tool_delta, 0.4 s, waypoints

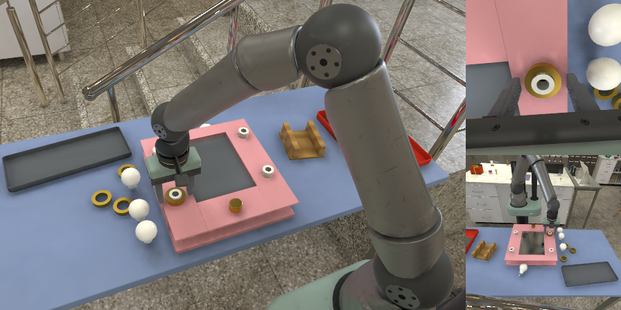R -82 681 535, 0 100 0, -92 0 -39, 60. Base. Camera 1626, 6 71 70, 100 -8 0

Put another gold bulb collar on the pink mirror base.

R472546473 B500500500
